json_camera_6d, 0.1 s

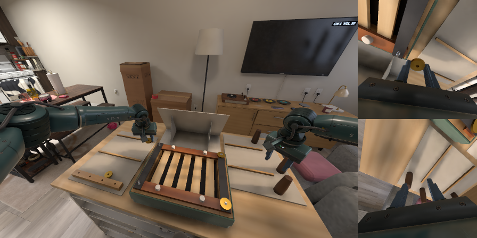R 385 172 472, 14 81 57, -50 -44 74, 50. L -167 112 654, 0 67 75, -100 1 -2, 34. Base. Camera 582, 0 -86 -52
{"right": {"position": [0.385, 0.172, 0.472], "rotation": [-0.853, 0.392, -0.346, -0.504, -0.441, 0.743], "gripper": 0.050}, "left": {"position": [-0.167, 0.112, 0.654], "rotation": [0.021, 0.746, -0.666, -1.000, 0.013, -0.017], "gripper": 0.034}, "base": [0.000, 0.000, 0.000]}

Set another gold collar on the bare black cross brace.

{"right": {"position": [0.386, 0.172, 0.472], "rotation": [-0.853, 0.391, -0.346, -0.504, -0.442, 0.742], "gripper": 0.050}, "left": {"position": [-0.123, 0.096, 0.659], "rotation": [0.021, 0.748, -0.663, -1.000, 0.013, -0.016], "gripper": 0.000}, "base": [0.000, 0.000, 0.000]}
